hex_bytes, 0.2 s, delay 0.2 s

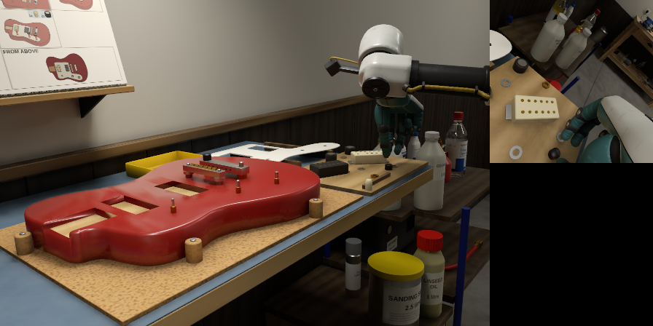R 286 206 915, 0 100 0, 59 0 81, 21, tips 15 28 124, 24 65 125, 6 65 125, -10 40 66, -21 39 60. Base. Camera 258, -1 24 97, 100 4 0

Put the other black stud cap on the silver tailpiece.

800800800800800800C72800800800800800800800800800800800800800800800800800800
